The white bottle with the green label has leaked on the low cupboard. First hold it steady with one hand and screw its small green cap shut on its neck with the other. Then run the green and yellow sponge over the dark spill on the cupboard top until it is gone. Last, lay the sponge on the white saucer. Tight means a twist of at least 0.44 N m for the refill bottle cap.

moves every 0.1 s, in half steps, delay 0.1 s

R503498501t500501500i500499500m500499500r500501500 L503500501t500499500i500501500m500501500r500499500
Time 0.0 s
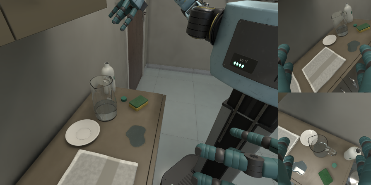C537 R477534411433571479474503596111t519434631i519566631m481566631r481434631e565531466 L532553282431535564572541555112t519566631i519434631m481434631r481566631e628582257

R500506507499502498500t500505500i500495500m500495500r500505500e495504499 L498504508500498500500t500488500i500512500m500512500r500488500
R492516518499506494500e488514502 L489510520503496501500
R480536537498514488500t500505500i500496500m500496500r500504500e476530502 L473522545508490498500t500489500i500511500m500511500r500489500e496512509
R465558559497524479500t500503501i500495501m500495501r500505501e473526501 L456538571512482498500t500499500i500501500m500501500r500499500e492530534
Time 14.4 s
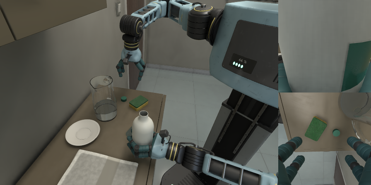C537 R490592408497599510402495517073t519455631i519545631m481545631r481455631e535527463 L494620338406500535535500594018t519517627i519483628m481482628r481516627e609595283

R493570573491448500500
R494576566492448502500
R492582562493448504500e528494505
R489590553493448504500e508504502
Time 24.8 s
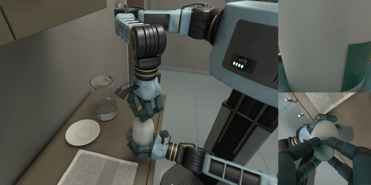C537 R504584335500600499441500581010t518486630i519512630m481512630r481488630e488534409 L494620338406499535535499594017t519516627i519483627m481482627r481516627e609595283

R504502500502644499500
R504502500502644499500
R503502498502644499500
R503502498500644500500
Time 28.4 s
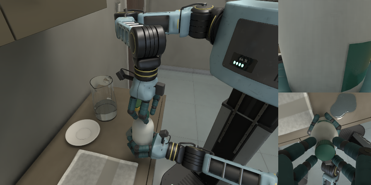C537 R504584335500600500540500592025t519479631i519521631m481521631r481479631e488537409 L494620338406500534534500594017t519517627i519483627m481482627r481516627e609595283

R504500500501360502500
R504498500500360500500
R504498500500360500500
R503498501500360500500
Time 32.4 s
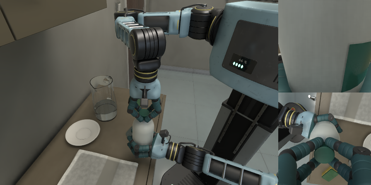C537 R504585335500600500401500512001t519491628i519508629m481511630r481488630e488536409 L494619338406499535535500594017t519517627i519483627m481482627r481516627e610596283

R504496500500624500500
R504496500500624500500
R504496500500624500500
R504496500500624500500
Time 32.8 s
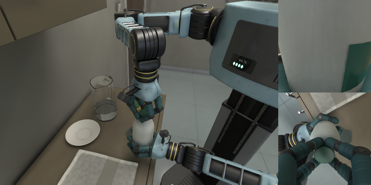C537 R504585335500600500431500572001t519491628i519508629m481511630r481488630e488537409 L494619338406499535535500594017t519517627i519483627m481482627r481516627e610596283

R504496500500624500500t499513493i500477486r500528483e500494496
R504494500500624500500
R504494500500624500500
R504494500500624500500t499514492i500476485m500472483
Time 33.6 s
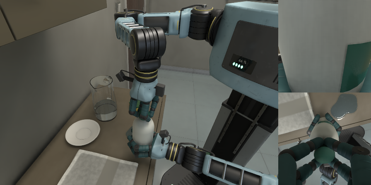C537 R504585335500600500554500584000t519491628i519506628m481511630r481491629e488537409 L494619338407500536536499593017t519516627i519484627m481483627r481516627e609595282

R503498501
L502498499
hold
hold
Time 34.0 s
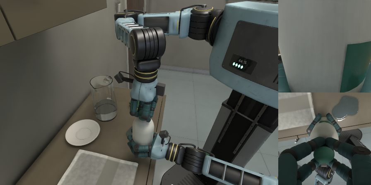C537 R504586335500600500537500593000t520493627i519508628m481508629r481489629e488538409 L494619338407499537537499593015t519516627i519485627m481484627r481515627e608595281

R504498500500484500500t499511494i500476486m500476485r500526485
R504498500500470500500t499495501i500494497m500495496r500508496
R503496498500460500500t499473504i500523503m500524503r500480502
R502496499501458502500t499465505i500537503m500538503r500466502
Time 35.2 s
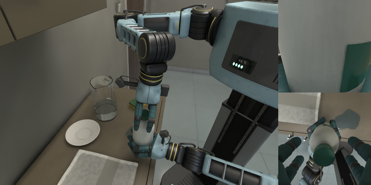C537 R504587335491600501509500600076t519454631i519546631m481546631r481454631e488538407 L494619338407499536536499593015t519516627i519485627m481484627r481515627e609595282

R504558500503506537500e499514462
R504568500503504530500
R504560500502502520500
R504546500501502513500
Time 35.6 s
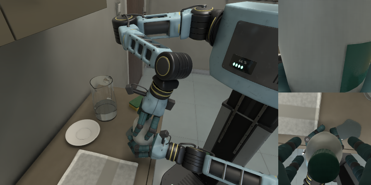C537 R504597335469595504513500599076t519454631i519546631m481546631r481454631e487540401 L495619338407499536536499593015t519516627i519485627m481484627r481515627e609595282

R504526500
hold
hold
hold
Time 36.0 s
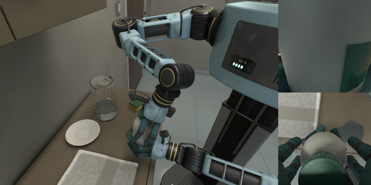C537 R504602335465594505513500599076t519454631i519546631m481546631r481454631e488542399 L495619338407499536536499593015t519516627i519485627m481484627r481515627e609595282

hold
R503498501t500512500i500487500m500488500r500512500
R503498501500502500500
Rt500512500i500488500m500488500r500512500
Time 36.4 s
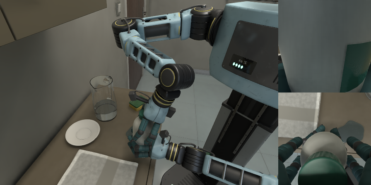C537 R504602335465594505513500599065t519459631i519541631m481542631r481458631e488542399 L495619338407499536536499593015t519516627i519485627m481484627r481515627e609595282

Rt500507500m500493500r500508500 Li500536475m500531482r500468482
R503498501500500500500t500508498i500487498m500487498r500515498
R503498501500498500500t500520495i500468491m500468491r500534491
Rt500532488i500453478m500452478r500550478
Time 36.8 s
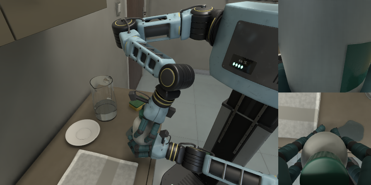C537 R504602335465594505514500599050t519467631i519533631m481535631r481463631e488543399 L494619338407499536536500593015t519516627i519485627m481484627r481515627e609595282

Ri500454477m500452477r500550477
Rm500453478
R503498501i500455478m500454478
Rt499529490m500454479r500548478
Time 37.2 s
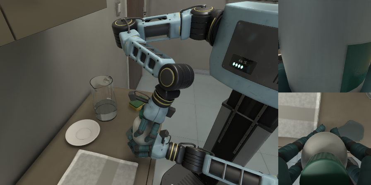C537 R504602335466594504513500599046t519468630i519531631m481533631r481465631e488542399 L494619338407499536536500593014t519515627i519485627m481484627r481514627e609595282

Ri500456479
Lt500489496i500520490m500517492r500483493
R503496501499502503500 Lt500501500i500501500m500501500r500501500
Lt500502500i500498500m500498500r500502500
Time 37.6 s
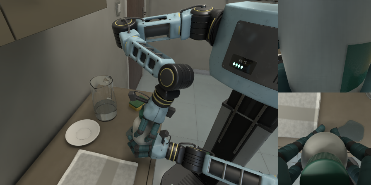C537 R504602335466594504513500599047t519468630i519531631m481533631r481465631e488542399 L494619338407499536536500593015t519516627i519485627m481484627r481515627e609595282

R503498501501500502500 Lt500503500i500497500m500497500r500503500
R495498503 Lt500510501i500490501m500490501r500510501
R482498508t500530489i500455478m500453478r500549478 Lt500527502i500473502m500474502r500527502
R456498516 L510498497t500543500i500456500m500456500r500545500
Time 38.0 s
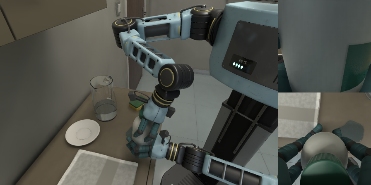C537 R504602335466594505513500599047t519468630i519531631m481533631r481465631e488542399 L495619338407499536536500593028t519522628i519478628m481477628r481521628e609595282

R428496527 L526498492t500539500i500461500m500461500r500545498
R413488541 L547498485t500520500i500477500m500478500r500525499
R414474556500504500500 L567498476t500504501i500493500m500494500r500507500
R433454573501506497500 L584498473500502500500r500498502
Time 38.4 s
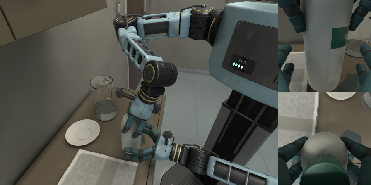C537 R492602339466594505513500599047t520468630i519532631m481534631r481465631e488541407 L498619337407500536536499593112t519566630i519436630m481436630r481566629e612596281

R456432592502508496500 L594496474500506500500t500498501
R474412604504508495500 L598494478500512500500r500498501
R487402614505508497500 L598490483501518502500
R495400616507506496500 L596490487501522502500
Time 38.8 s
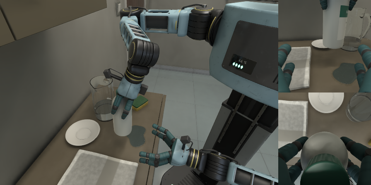C537 R484591354468595507517499599047t520468630i519531631m481534631r481465631e492536423 L513619333408501539539499592110t519563631i519437631m481437631r481564631e624594274

R499400616507506496500 L593490489501524502500
R502402616506506494500 L582490490501522502500
R504404620506508494500 L565492493501518502500
R503406623506508494500 L545494495501514502500
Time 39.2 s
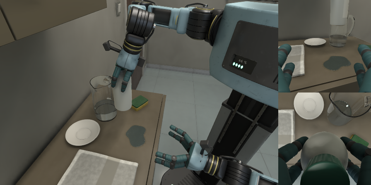C537 R484578370470595510520496598047t520468630i519531631m481534631r481465631e502532441 L525617331413500549549499587110t519563631i519437631m481437631r481563631e629587262

R502408625507508496500
R499414627507508496500
R498420630507508496500e584514558
R493430633504510495500e588516553
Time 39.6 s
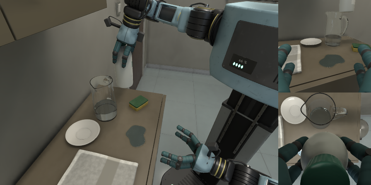C537 R483564390473595513523493597047t520468630i519531631m481534631r481465631e516531454 L530617331416500554554499584110t519563631i519437631m481437631r481563631e630583257

R489440638504510495500e596504547 Le499498498
R480462638503510498500e605486543
R469486640504512500500e612468539
R459516634503512501500e608452528
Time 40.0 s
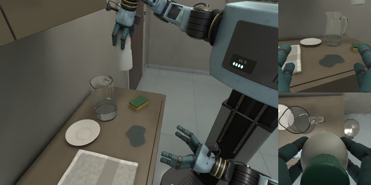C537 R481554414477596515529492595047t520468630i519531631m481534631r481465631e531532462 L530617331416500554554499584110t519563631i519437631m481437631r481563631e629583257

R449546621502512503500i501455478m501452477r501549477
R444574603499510505500
R441598587497510506500
R441614570497508506500
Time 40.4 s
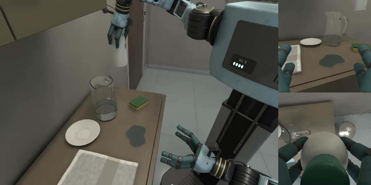C537 R472562432477596516534492594047t520468630i519531631m481534631r481465631e545527466 L531617331416499554554499584110t519563631i519437631m481437631r481563631e629583257

R443622558497508506500e498508501
R445628545498506508500t499530490i501455478m501452477r501549478
R447632537495506507500i501455478m501452477r501549478
R450634529495506507500i501455478m501452477r501549477
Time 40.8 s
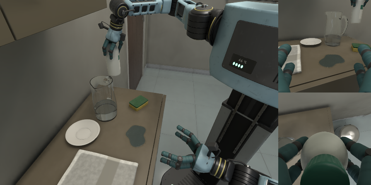C537 R462582442475596515539496592047t520468630i519531631m481534631r481465631e546527466 L530617331416500554554499584110t519563631i519437631m481437631r481563631e629583257

R455634526497506506500i501455478m501453477r501549477e451514491
R461626520497504506500i501455478m501452477r501549477e447518489
R471614514499504505500i501455478m501452477r501549478e449518488
R482590508i502455478m502452477r502549478e463516491
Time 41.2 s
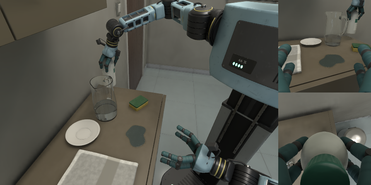C537 R454604446473595513541499591048t520468630i519531631m481534631r481465631e540529465 L530617331416500554554499584110t519563631i519437631m481437631r481563631e629583257

R494564501i502455478m502452477r502549478e473512493
R499538498i502455477m502453477r502549477e484506496
Ri502455477m502453477r502549477e492502498 L504500500
R503506498i502455477m502453477r502549477
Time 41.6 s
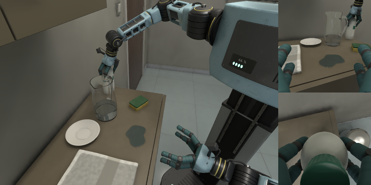C537 R453614447471595513542500591047t520468630i519531631m481534631r481465631e535531464 L530617331416500554554499584110t519563631i519437631m481437631r481563631e629583257

Ri502455477m502453477r502549477
Ri502455477m502452477r502549477
Ri502455477m502452477r502549477
R503500501t499523494i502464486m502462486r502539486
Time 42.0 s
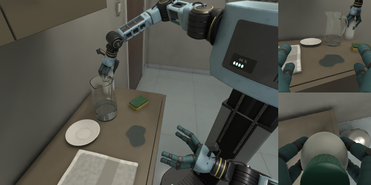C537 R453615447471595514542500591047t520468630i519531631m481534631r481465631e534531463 L531617331416499554554499584110t519563631i519437631m481437631r481563631e629582257

R503500501498502501500t500508499i501487498m501486498r501514498
Rt500499500i500501500m500501500r500499500
Rt500497500i500503500m500503500r500497500
R503498501500498500500t500496500i500504500m500504500r500496500
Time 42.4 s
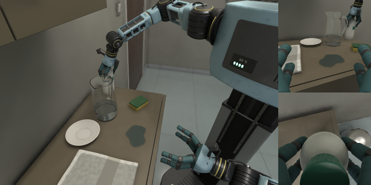C537 R452615447471595513543501590053t520465630i519534631m481536631r481462631e534531463 L531617331416499554554499584110t519563631i519437631m481437631r481563631e629583257

R503486501t499486500i500516500m500514500r500486500
R503466501t499484500i500518499m500515499r500485499
R503434498t498485500i500513500m500510500r500490500
R503410498t499496500i500504500m500503500r500499500
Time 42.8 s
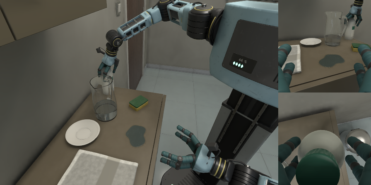C537 R452612447471595513542500591081t519450631i519548631m481548631r481450631e535531464 L530617331416500554554499584110t519563631i519437631m481437631r481563631e629583257

R503404498t500502500
R504414500500498500500
R507430500501488497500
R515446498501476495500t500501501e521498504
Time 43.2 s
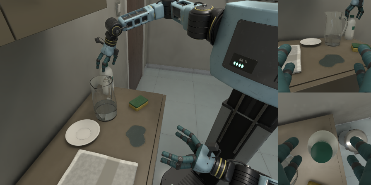C537 R453600447471595513542500591084t519449630i519550631m481549631r481450631e539529465 L531617331416499554554499584110t519563631i519437631m481437631r481563631e629583257

R528458496500464493500e532504507
R540464493500456493500
R551474492498452492500
R558484488498450492500
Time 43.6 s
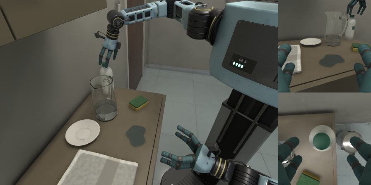C537 R456592446472596509527499596083t519450631i519550631m481549631r481450631e543529466 L530617331416500554554499584110t519563631i519437631m481437631r481563631e629583257

R560498484499450494500
R563510480500450496500
R564524475500450496500
R567536469499450498500e551504501
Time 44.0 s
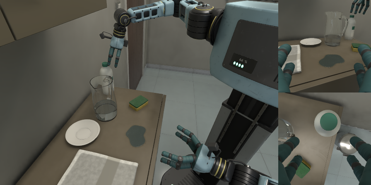C537 R466592444474597500496499600083t519450631i519550631m481549631r481450631e551528467 L531617331416499554554499584110t519563631i519437631m481437631r481563631e629583257

R570546462500450500500e550506499
R571556455499450503500e549508497
R575564446499448503500e542502497 Le501502502
R577570438500450504500e535498496
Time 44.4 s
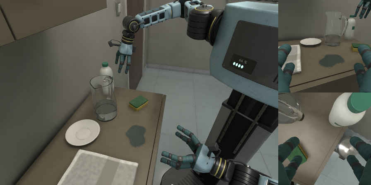C537 R477599437475597493469498595083t519450631i519550631m481549631r481450631e560528467 L531617331416500554554499584110t519563631i519437631m481437631r481563631e629583257

R581576428500450504500e521484497
R583580423501452506500e493460495
R583582420501454506500e473456497
R579580420501458506500
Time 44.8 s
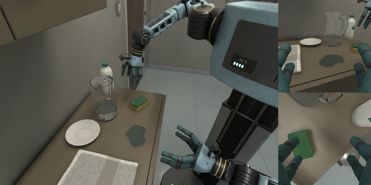C537 R487610428475596488447496585083t519450631i519550631m481549631r481450631e564526466 L531617331416499554554499584110t519563631i519437631m481437631r481563631e629583257

R567572432501464506500e459496500
R553562444500472504500e458504503
R535548464499482503500e459508500
R520536479e470512501
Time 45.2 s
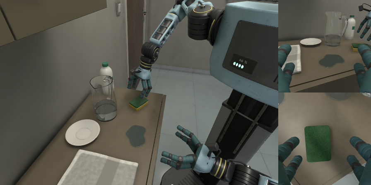C537 R499623416474595484429493571083t519450631i519550631m481549631r481450631e558523466 L531617331416499554554499584110t519563631i519437631m481437631r481563631e630583257

R509522492500496500500
hold
hold
hold
